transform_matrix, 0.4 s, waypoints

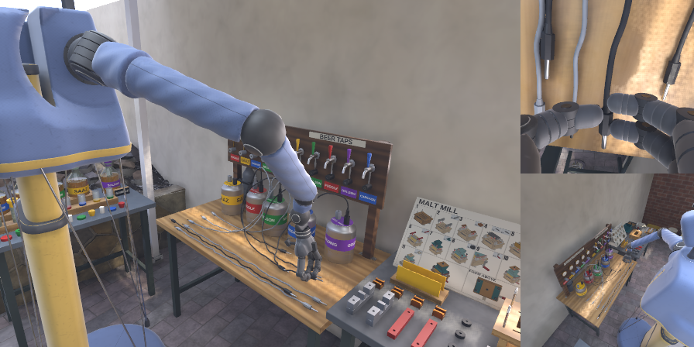R 655 -635 59, 10 -19 -98, 96 27 4, 5, tips 0 -16 159, 15 9 160, -15 14 160. Base. Camera -210 -1355 845, 61 73 -31, 77 -63 2
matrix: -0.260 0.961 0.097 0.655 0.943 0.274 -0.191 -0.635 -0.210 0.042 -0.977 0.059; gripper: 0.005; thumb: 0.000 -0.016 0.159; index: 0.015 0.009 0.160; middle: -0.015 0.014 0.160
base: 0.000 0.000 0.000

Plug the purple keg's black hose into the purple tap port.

matrix: -0.569 0.811 0.138 0.687 0.796 0.585 -0.156 -0.614 -0.207 0.021 -0.978 0.163; gripper: 0.000; thumb: 0.000 0.008 0.142; index: 0.015 -0.008 0.148; middle: -0.015 -0.006 0.148
